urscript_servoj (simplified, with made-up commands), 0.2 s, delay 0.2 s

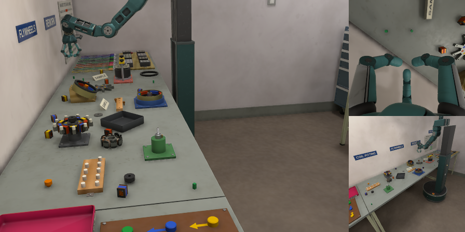R joints 15 40 70 -35 -91 -123, 579 -195 947, -1 1 -100, -20 98 1, 24, tips 0 -20 137, 18 10 136, -18 10 137. Torso joints 727. Base. Camera 301 2089 1321, -16 -93 -34, -98 18 -2
servoj([0.2563, 0.7013, 1.2158, -0.6094, -1.5799, -2.1416])
rq_move(214)
set_thumb([0.000, -0.020, 0.137])
set_index([0.018, 0.010, 0.136])
set_middle([-0.018, 0.010, 0.137])
set_torso([0.727])
set_base([0.000, 0.000, 0.0000])

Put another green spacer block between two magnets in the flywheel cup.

servoj([0.4198, 0.7682, 1.0973, -0.4628, -1.3377, -2.4181])
rq_move(213)
set_thumb([0.000, -0.019, 0.137])
set_base([0.000, 0.000, 0.0003])
